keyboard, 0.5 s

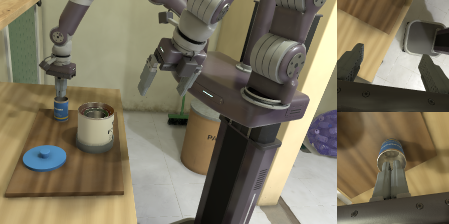R -338 501 1041, -2 100 0, -99 -2 16, 5. L 27 258 636, -25 93 28, 88 9 47, 94. Base. Camera 632, 7 45 89, 99 -15 0

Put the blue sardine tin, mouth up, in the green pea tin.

R> d1 f24 s2 z16
